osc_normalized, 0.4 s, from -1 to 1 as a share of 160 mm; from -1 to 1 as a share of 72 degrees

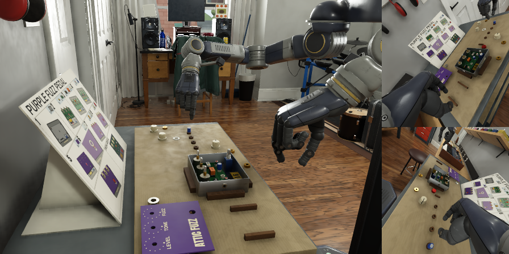R 495 -266 104, 1 3 -100, 28 96 3, 10, tips 15 29 124, 15 65 125, 6 44 74, -10 40 66, -21 39 60. L 397 225 169, 2 -1 -100, -91 42 -3, 12, tips 15 -28 125, 15 -66 126, 6 -44 74, -10 -40 66, -21 -39 60. Base. Camera 669 680 405, -17 -93 -34, -99 17 1

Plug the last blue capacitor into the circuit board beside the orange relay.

[0.019, -0.239, -0.218, 0.002, 0.003, 0.179, 0.78, 0.000, 0.000, 0.000, 0.000, 0.000, 0.000, 0.000, 0.000, 0.000, 0.000, 0.000, 0.000, 0.000, 0.000, 0.000, 0.000, 0.000, 0.000, 0.000, 0.000, 0.000, 0.74, 0.000, 0.000, 0.000, 0.000, 0.000, 0.000, 0.000, 0.000, 0.000, 0.000, 0.000, 0.000, 0.000, 0.000, 0.000, 0.000, 0.000, 0.000]
